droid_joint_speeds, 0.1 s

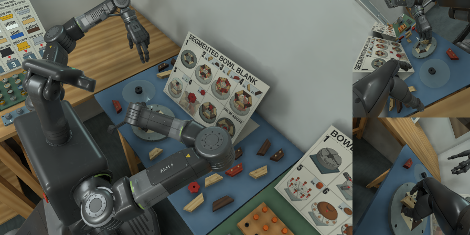R joints 114 16 -101 129 61 -53 42, 330 86 45, 25 -4 -97, 17 99 0, 25, tips 15 19 125, 16 74 126, 6 43 74, -10 40 66, -21 39 60. L joints 105 61 -76 76 125 -98 -66, 487 344 161, 0 0 -100, 1 100 0, 96, tips 15 12 123, 24 -105 124, 6 -106 125, -10 -40 66, -22 -39 60. Torso joints 203. Base. Camera 59 -531 931, 36 50 -79, 80 -59 -1

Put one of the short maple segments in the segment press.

[0.00, 0.00, 0.00, 0.00, 0.00, 0.00, 0.00, 0.79, 0.000, 0.051, 0.000, -0.008, -0.033, 0.001, 0.000, 0.000, 0.000, 0.000, 0.000, 0.000, 0.000, 0.000, 0.000, 0.00, 0.00, 0.00, 0.00, 0.00, 0.00, 0.00, 0.00, 0.000, 0.000, 0.000, 0.000, 0.000, 0.000, 0.000, 0.000, 0.000, 0.000, 0.000, 0.000, 0.000, 0.000, 0.000, 0.000, 0.000, 0.000, 0.00]
